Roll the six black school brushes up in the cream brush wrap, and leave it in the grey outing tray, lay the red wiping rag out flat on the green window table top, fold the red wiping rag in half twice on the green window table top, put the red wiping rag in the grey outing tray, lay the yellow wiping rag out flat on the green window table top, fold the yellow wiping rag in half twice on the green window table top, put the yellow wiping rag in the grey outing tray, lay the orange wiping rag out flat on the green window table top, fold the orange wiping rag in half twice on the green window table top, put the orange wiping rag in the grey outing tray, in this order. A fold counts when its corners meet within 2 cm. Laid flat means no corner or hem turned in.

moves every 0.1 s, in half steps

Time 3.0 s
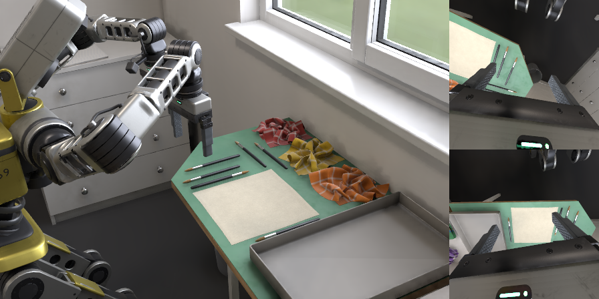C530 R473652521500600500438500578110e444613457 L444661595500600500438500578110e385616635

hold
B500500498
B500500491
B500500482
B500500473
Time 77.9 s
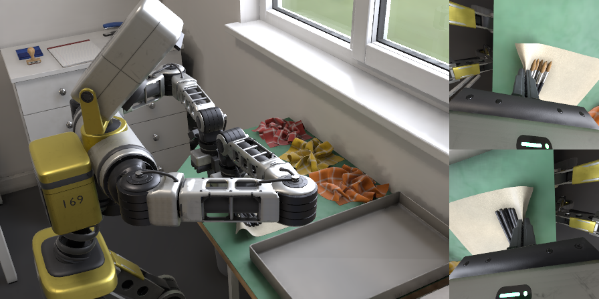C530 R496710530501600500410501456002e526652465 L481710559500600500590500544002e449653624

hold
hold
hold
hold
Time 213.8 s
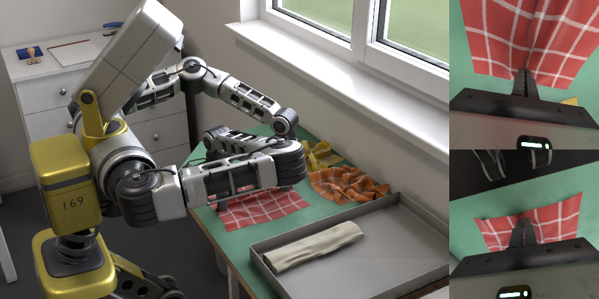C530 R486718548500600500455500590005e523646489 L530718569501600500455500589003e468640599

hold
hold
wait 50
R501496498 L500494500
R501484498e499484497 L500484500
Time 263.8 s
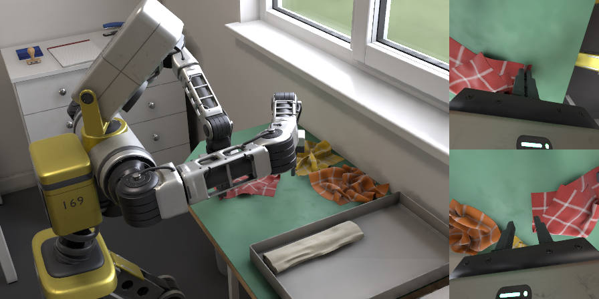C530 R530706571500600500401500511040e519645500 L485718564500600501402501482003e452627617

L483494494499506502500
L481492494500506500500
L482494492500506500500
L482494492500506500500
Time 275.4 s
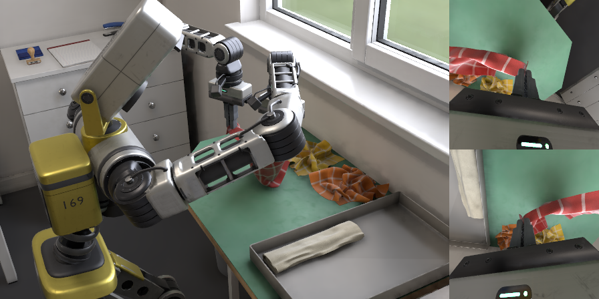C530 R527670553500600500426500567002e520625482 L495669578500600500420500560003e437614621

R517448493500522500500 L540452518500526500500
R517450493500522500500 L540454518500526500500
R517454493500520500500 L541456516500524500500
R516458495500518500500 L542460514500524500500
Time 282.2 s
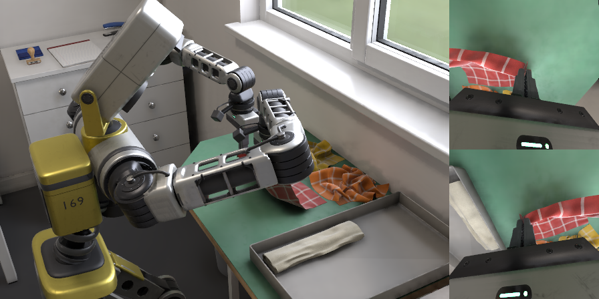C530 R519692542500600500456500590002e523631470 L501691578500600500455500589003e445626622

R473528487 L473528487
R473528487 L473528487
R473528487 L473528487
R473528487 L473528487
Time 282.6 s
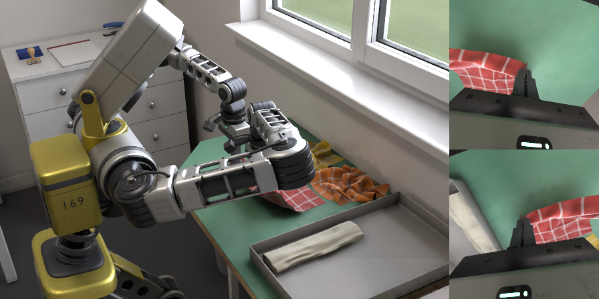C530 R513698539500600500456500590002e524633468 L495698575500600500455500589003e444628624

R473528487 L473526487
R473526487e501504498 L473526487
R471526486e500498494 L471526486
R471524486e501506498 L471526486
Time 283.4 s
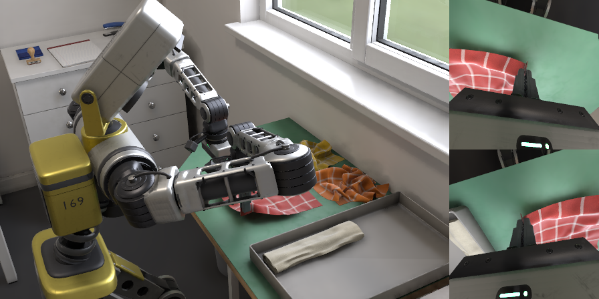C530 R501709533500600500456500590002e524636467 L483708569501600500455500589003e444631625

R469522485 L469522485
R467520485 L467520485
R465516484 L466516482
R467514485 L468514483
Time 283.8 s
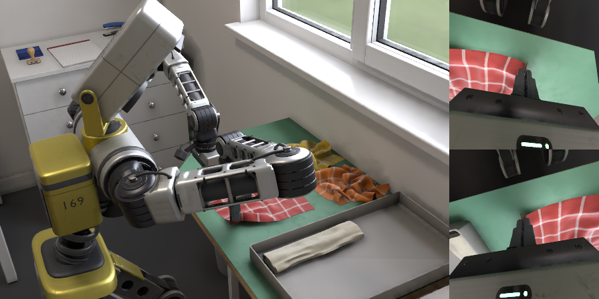C530 R494712529500600500456500590002e525638467 L476712565501600500455500589003e444632625

R480512491 L480512489
R492512499 L494512494
R496512505 L502512494
R498510506 L504510495
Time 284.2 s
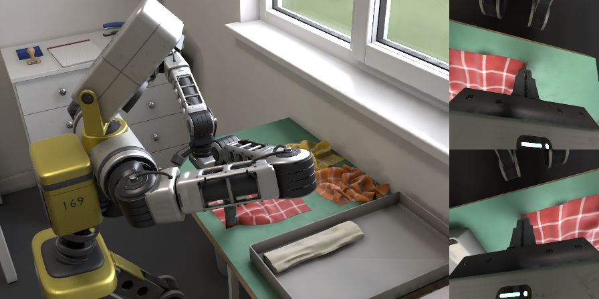C530 R492715529500600500456500590002e525639469 L474715564500600500455500589003e446633625

R498510506 L504510495
R498510506 L504510495
hold
R500502500 L500502500
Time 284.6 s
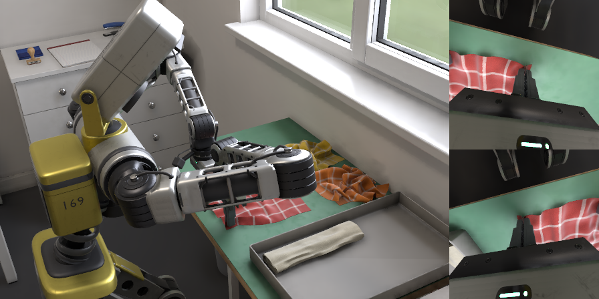C530 R491717530500600500456500590002e525640470 L475717563500600500455500589003e447635624

hold
hold
R500504500 L500504500
R500508500 L500508500
R500510500 L500510500
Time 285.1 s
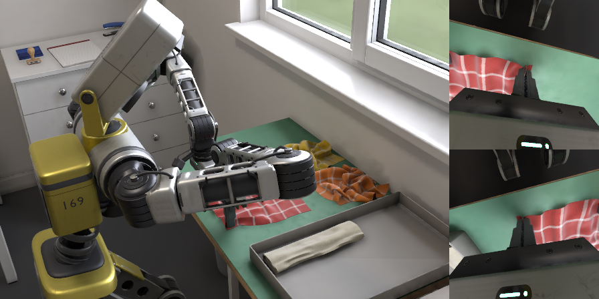C530 R491718530500600500456500590002e525641470 L475718563500600500455500589003e447635624

R501508498500500500511 L499508502500500500510
R503504492 L496504507
R506504487500500500506 L494504513500500500510
R507504486 L493504514
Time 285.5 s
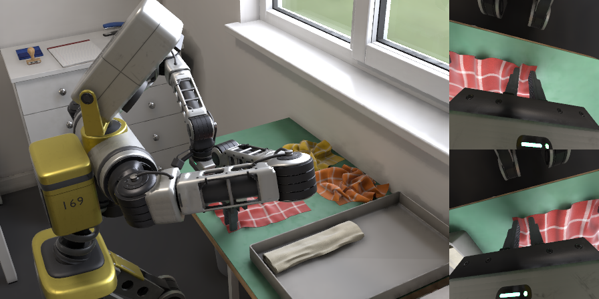C530 R492718528500600500456500590019e525641469 L474718564501600500455500589020e446635625

R505504487500500500506 L492504512501500503506
R502504488 L492504510e495494502
R502504488500500500507 L492504510500500500506
R503504486 L490504509
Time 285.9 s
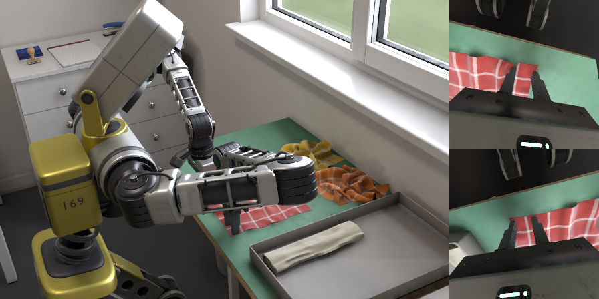C530 R493718526500600501456500590031e525641466 L473718566501600500455501589032e444635626

R502504488498500499506 L490504509502500501506
R502504488 L492504510
R502504488 L493504508
R501504490499500502500 L494504506
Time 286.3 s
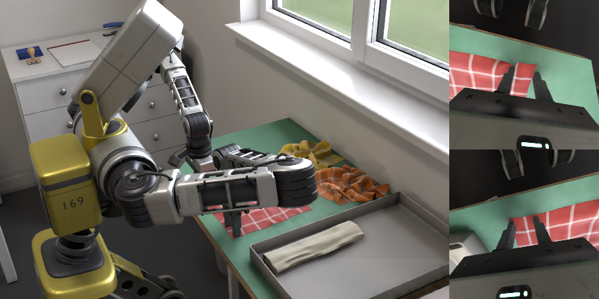C530 R493718524501600500456500590037e525641464 L471718568501600500455500589038e442635627

hold
R499496497 L497496503500500500497
R501488498 L497486501500500500509
R500478500 L500476500
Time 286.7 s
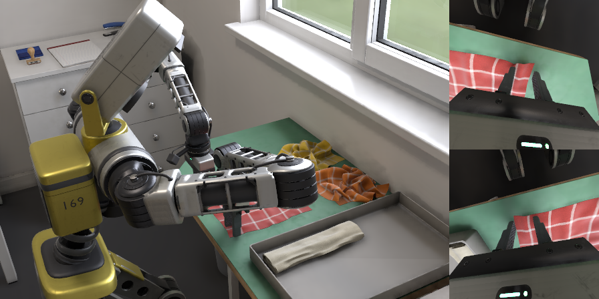C530 R493716524500600500456500590037e525641463 L471716568501600500455500589038e441634628

R500472500 L500472500
R500472500e497480497 L500474500
R500478500e497480497 L500480500
R500488500
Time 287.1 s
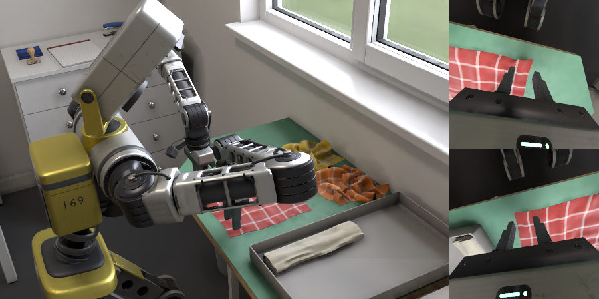C530 R493711524500600500456500590037e524637462 L471711568501600500455500589038e440631628

L500496500
hold
hold
L513494506
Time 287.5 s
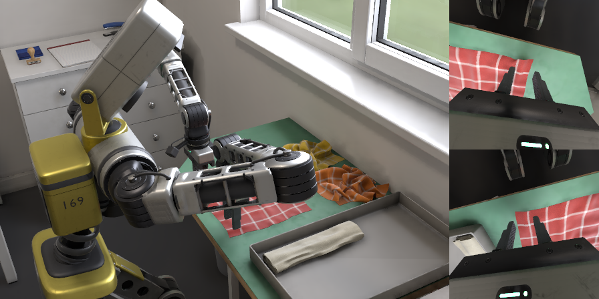C530 R493711524500600500456500590037e524636462 L471711568501600500455500589038e440631628

L524486510
L536482512
L542482512
L551484511
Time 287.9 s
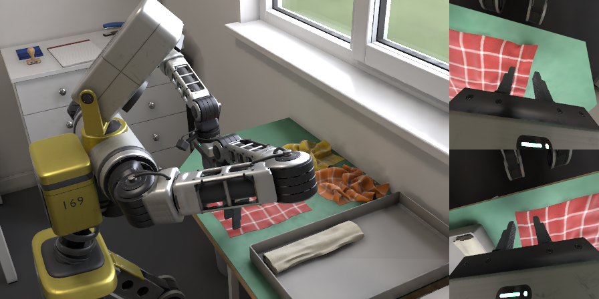C530 R493711524500600500456500590037e524636462 L479707571501600500455500589038e440630628

L558484509
L564488509e526496479
R499500502 L569490509
R496500511 L574492506
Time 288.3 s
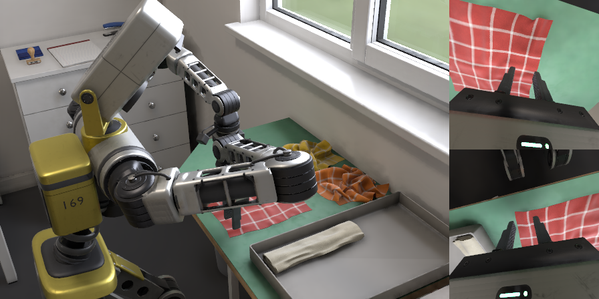C530 R493711524500600500456500590037e524636462 L493704573500600500455500589038e445630624

R492498523 L576496505
R489498532 L578502501500500500500
R486498540 L576506501
R485500545 L575510498
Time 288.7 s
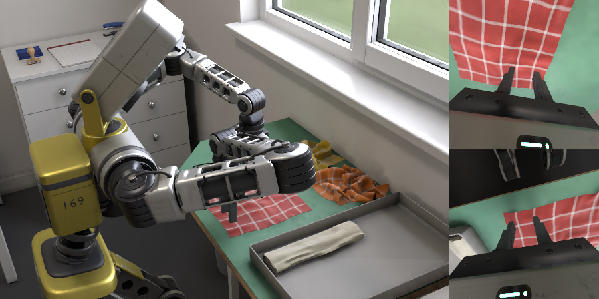C530 R490711531500600500456500590037e525636469 L510705573500600500455500589038e453633618

R485500550500500500503 L571516497e539514459
R485504550 L563522494
R484510547 L558526492501500498503
R485516544 L547530491
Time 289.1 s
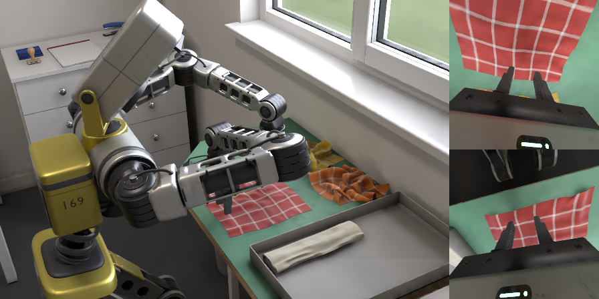C530 R487712542500600499456501590040e524638481 L523710572500600500455500589041e462638609

R487520538 L537534491
R489522526 L526534492
R492522516 L515530493
R497518508e499506510 L506522494
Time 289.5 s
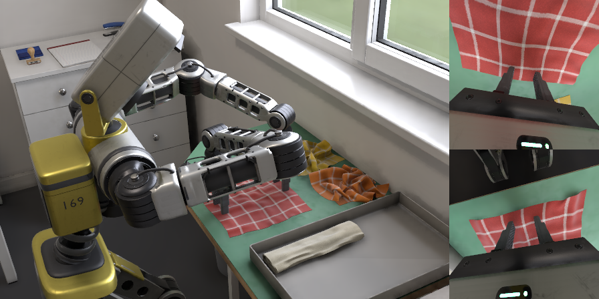C530 R485717547500600500456500590040e523641489 L528716570500600500455500589041e466643604

R499514502e498500506 L501514498
R500510500 L500510500
R500508500 L500508500
L502504501500500500497
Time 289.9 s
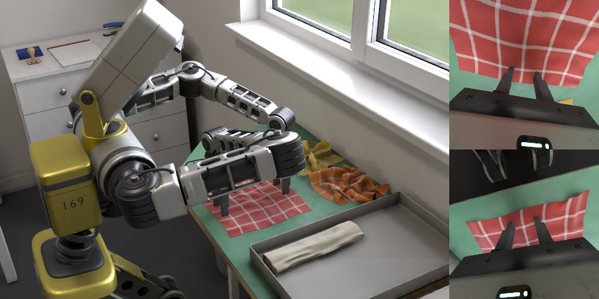C530 R485718547500600500456500590040e522641489 L528718570500600500455500589041e466645604

L500504500500500500509
L500504500
hold
R500506500500500500493 L500504500499500502494
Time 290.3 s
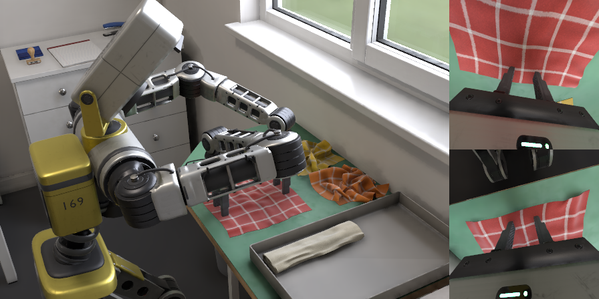C530 R485718547500600500456500590040e522641489 L528718570500600500455500589039e466645603

hold
L500504500500500500500
hold
hold
hold
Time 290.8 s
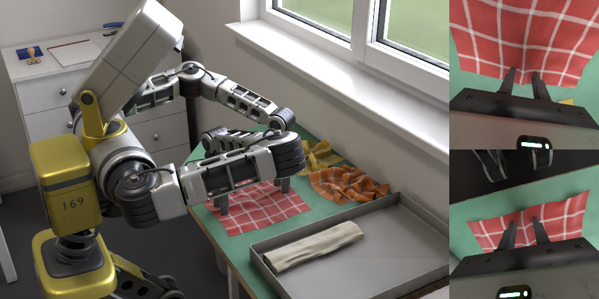C530 R485718547500600500456500590034e522641489 L528718570500600500455500589034e466645603

R500506500500500500495 L500504500500500500495
hold
hold
R501506498
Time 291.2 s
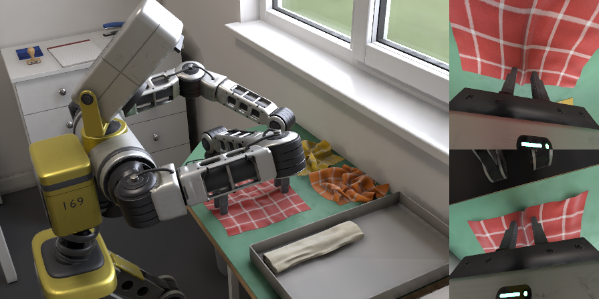C530 R485718547500600500456500590029e522641489 L528718570501600501455500589029e466645603

R501506498500500500493 L500504500499500502494
hold
hold
hold
R501506498500500500495 L500504500500500500494
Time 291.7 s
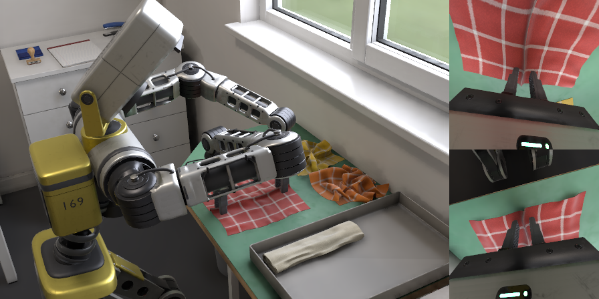C530 R485718547500600500456500590022e522641489 L528718570500600500455500589023e466645603

hold
hold
hold
R501506498500500500494 L500504500500500500495
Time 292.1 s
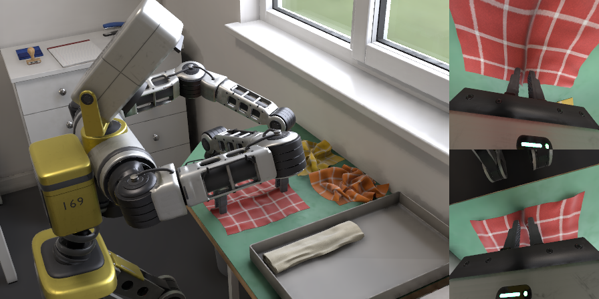C530 R485718547500600500456500590012e522641489 L528718570500600501455500589012e466645603

hold
hold
hold
R500506500497500501494 L497504501499500502494
R500506500497500501494 L497504501499500502494
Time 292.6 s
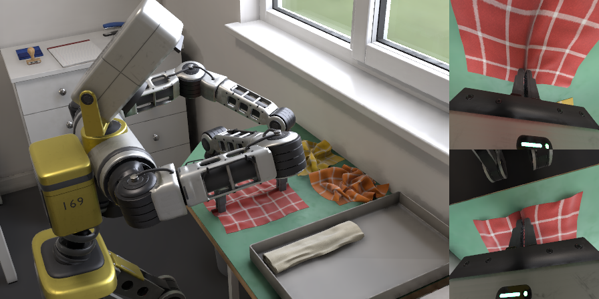C530 R485718547500600500456500590004e522641489 L528718570500600501455500589004e466645603

R501506498500500500500 L500504500500500500495
R501506498500500500495 L500504500
hold
hold
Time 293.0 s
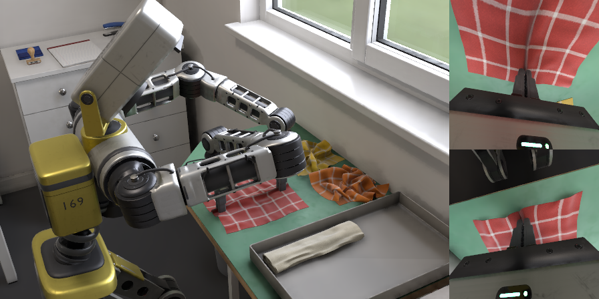C530 R485718547500600500456500590002e522641489 L528718570501600501455500589002e466645603

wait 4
R501498498 L500494500
R501488498 L500486500
R501478498 L501476498
R501470498 L501470498
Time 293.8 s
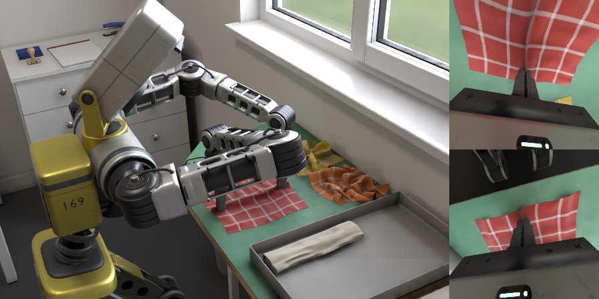C530 R485716547500600500456500590002e522640489 L528715570500600501455500589002e466644603

R501466498 L503466497
R501464496 L504464495e499480496
R501462496 L502462494e500474494
R502460494 L503460492
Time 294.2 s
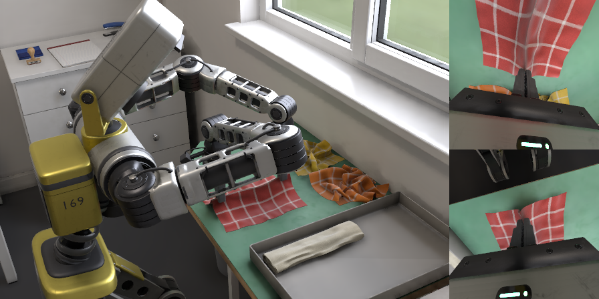C530 R485708546500600500456500590002e522635487 L528708569500600501455500589002e466639603

R503458492 L504458493
R504456493 L505456491
R504456493 L506456489
R503458491 L506456489
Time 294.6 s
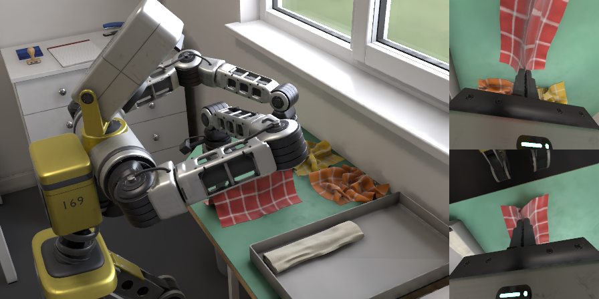C530 R486699545500600500456500590002e522631483 L529698567501600501455500589002e466635601

R504458489 L506458489
R506460489 L506460487
R506462489 L506462487
R505464491 L506464487
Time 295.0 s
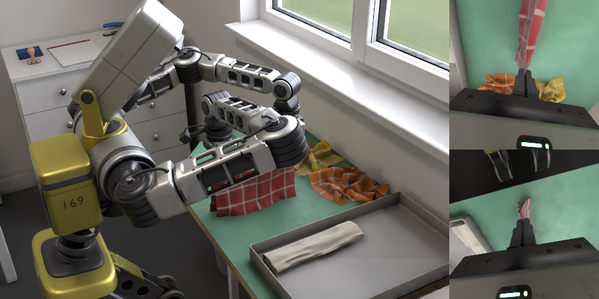C530 R487690542500600500456500590002e521627479 L531690565500600501455500589002e467632598

R505468491 L506468487e502482482
R503472491 L504474489e501484484
R505476491e494484485 L503478491e503490486
R504482493 L503480491e502492488
